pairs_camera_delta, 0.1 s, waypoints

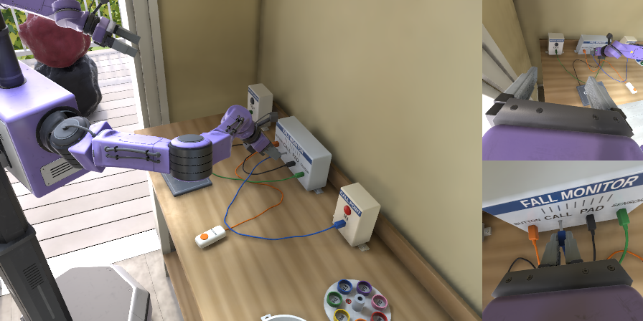R 110 -24 1316, 60 44 67, 39 58 -72, 15. L -344 -370 1287, 85 35 40, 11 61 -78, 94. Camera 852, 2 -79 -62

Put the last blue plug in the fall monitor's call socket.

R: position x=+20 y=-6 z=+6 rotation rx=+0.1 ry=+0.1 rz=-0.1 grip=-15 | L: position x=+0 y=+0 z=+0
